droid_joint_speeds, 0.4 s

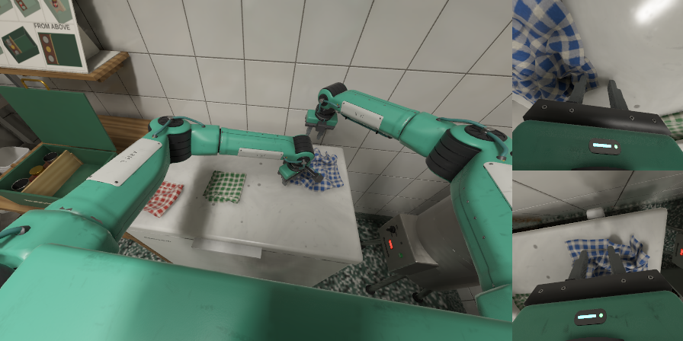R joints 82 20 -93 59 -97 70 39, 784 -138 104, 17 7 -98, 2 -100 -7, 38. L joints 75 7 -99 80 -113 77 -59, 595 -56 24, 15 5 -99, -67 74 -7, 40. Torso joints 720. Base. Head 9 52. Camera 132 10 654, 61 9 -79, 15 -99 0

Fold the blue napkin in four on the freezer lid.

[0.00, 0.00, 0.00, 0.00, 0.00, 0.00, 0.00, 0.66, -0.05, -0.05, 0.07, -0.12, 0.02, 0.04, 0.40, 0.64, 0.000, 0.000, 0.000, 0.000, 0.00, 0.00]
